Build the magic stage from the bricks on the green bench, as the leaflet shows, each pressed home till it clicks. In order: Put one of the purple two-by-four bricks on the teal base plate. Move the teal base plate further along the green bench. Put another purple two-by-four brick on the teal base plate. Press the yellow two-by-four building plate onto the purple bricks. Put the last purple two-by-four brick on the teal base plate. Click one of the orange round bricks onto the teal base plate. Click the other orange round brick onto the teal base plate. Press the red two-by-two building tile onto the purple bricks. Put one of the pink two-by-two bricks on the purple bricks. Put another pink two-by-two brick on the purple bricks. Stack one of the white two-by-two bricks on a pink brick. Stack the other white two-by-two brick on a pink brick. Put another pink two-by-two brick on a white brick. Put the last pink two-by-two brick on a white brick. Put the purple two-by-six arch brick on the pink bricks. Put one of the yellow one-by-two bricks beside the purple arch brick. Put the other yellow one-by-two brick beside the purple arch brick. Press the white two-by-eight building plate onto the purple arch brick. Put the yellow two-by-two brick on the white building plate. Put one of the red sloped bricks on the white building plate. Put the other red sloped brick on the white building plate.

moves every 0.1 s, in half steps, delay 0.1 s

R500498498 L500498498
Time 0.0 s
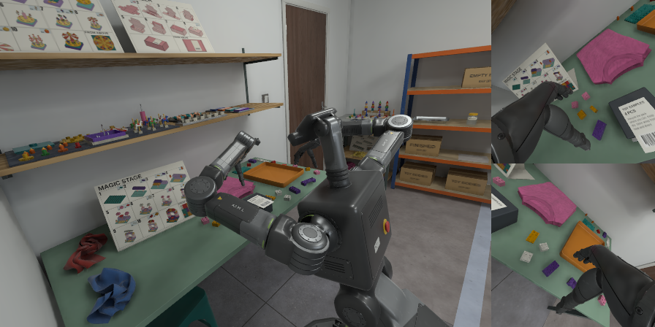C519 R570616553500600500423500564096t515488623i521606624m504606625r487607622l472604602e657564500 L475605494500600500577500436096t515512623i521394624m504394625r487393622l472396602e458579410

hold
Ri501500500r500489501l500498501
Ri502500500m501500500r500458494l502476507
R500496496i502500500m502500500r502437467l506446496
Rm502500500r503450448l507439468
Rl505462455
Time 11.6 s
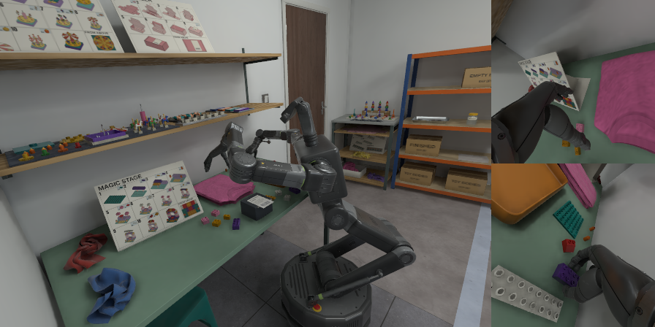C519 R497655703484597516430500429036t515520624i523571626m506572625r490540566l478539559e576603664 L454605541500600500600500492096t515512623i521394624m504394625r487393622l472396602e489579462

Rt500504500i500494500m500494500
Rt499500500i500494500m500494500
Rt500502499i500498499m500499499
Rt501515497i499494498m500495497r500500499l501500499
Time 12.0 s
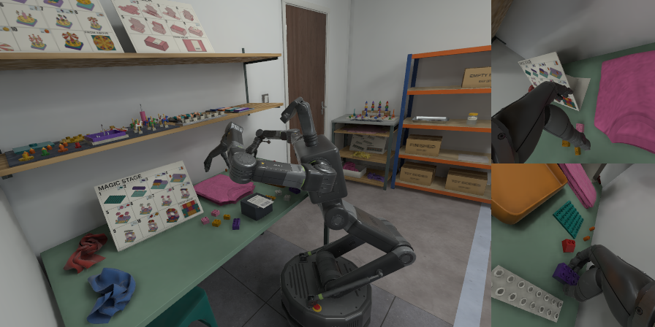C519 R497655703484597516430500429029t515522625i524566626m506566626r490540566l478539559e576603664 L454605541500600500600500492096t515512623i521394624m504394625r487393622l472396602e489579462

Rt503529491i498489496m500490495r500500497l501500497
Rt504536487i498484494m500485493
Rt503533487r500500497l501500497
R500486496502502500500t503533488i498482494m499484493r500500497l501501498
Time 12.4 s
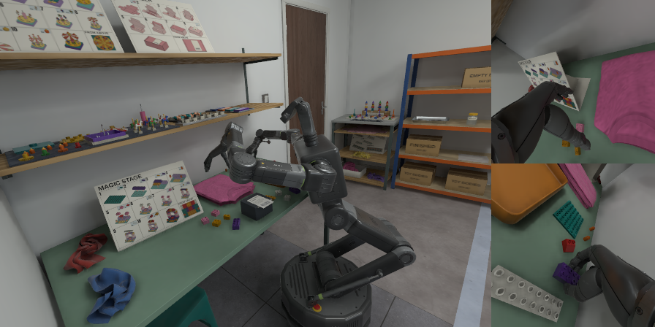C519 R497655703484597516430500429026t515525624i523565625m507566625r490540563l479539557e576603664 L453605541500600500600500492096t515512623i521394624m504394625r487393622l472396602e489579462

R500468496502506500500l501501498
R495456488502514500500r500500497l500500498
R487462477500526500500
R478474465500536502500t504533487i497483494r500501497l500500498
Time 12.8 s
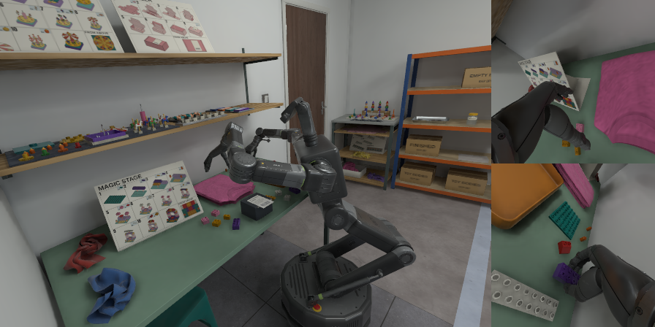C519 R497651703485597518427501432025t515525624i524565625m507566625r491540560l479540554e578601664 L453605541500600500600500492096t515512623i521394624m504394625r487393622l472396602e489579462

R476486461500540502500
R474490457498540502500
R472492457498540500500r499501499l500501499
R472494457498540500500
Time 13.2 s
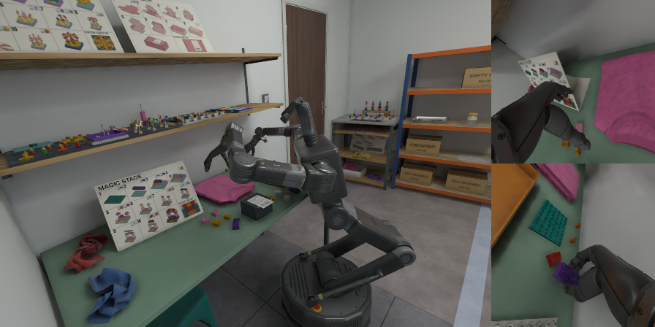C519 R492648696490597521412501453025t515525624i523565625m507566625r491541558l479540552e584595663 L454605541500600500600500492096t515512623i521394624m504394625r487393622l472396602e489579462

R472496457500538502500
R474496457500538502500t504533488r500501499l500501499
R474494459500540502500
R472494457498540500500
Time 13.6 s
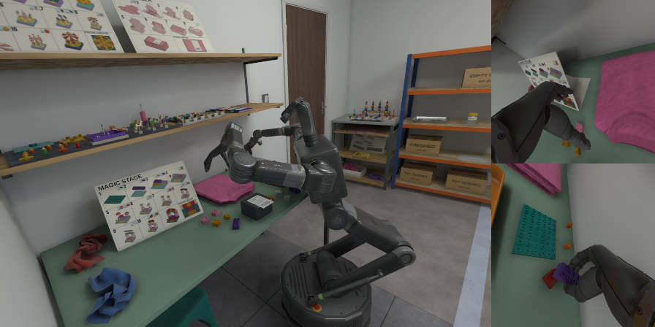C519 R486647688495597522402500478025t515525624i523565625m507566625r490542557l479541551e585593663 L453605541500600500600500492096t515512623i521394624m504394625r487393622l472396602e489579462

R472494457498540500500
R472496459498540500500
R472496459500540502500
R472496459500540502500
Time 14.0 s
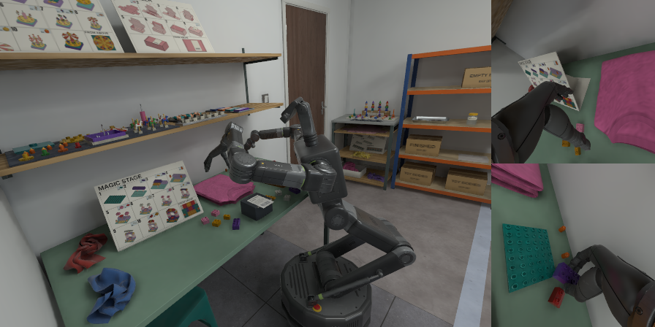C519 R481647680502598522400500506025t515525624i523565625m507566625r490542556l478541551e582596663 L453605541500600500600500492096t515512623i521394624m504394625r487393622l472396602e489579462

R472494459500540500500
R472494459500540500500
R472494459500540500500
R472496459500540500500
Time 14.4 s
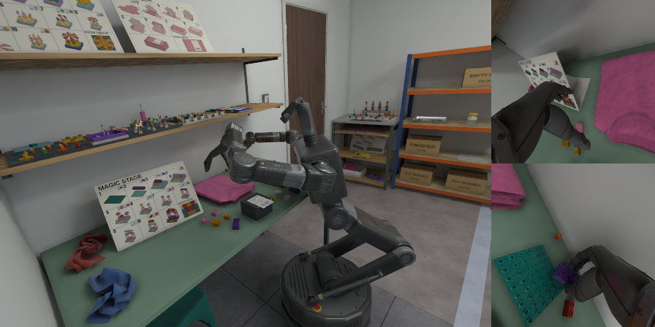C519 R475647672507598520405500532025t515525624i523565625m507566625r490542556l478541551e573605663 L453605541500600500600500492096t515512623i521394624m504394625r487393622l472396602e489579463

R472496459498540500500
R474498459498538500500
R474500461500538500500e427534477
R481508469500532498500
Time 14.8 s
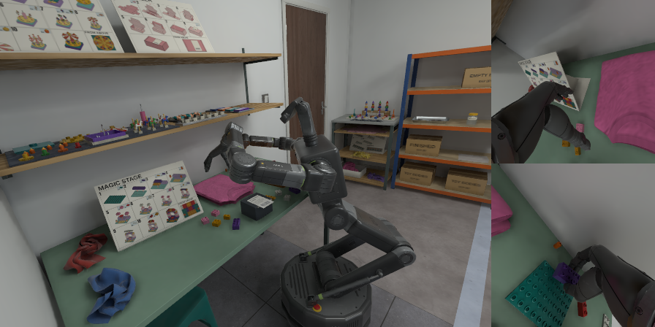C519 R469646665512598516418500557025t515525624i523565625m507566625r490542556l478541551e559615661 L453605541500600500600500492096t515512623i521394624m504394625r487393622l472396602e489579463

R489516482500522498500
R498518494500512500500
R502510498
hold
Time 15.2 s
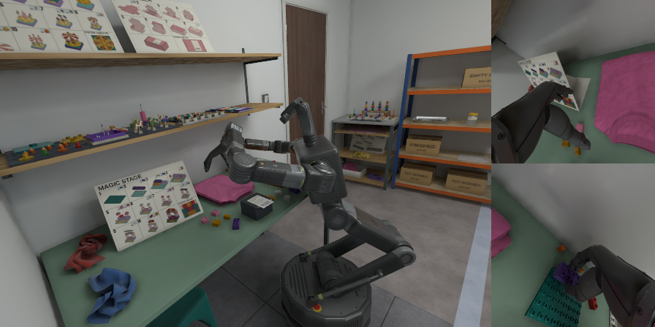C519 R466649660515598514429501570025t515525624i523565625m507566625r490542556l478541551e551619658 L453605541500600500600500492096t515512623i521394624m504394625r487393622l472396602e488579463

hold
hold
R504498494
R506500494502500500500
R508500494
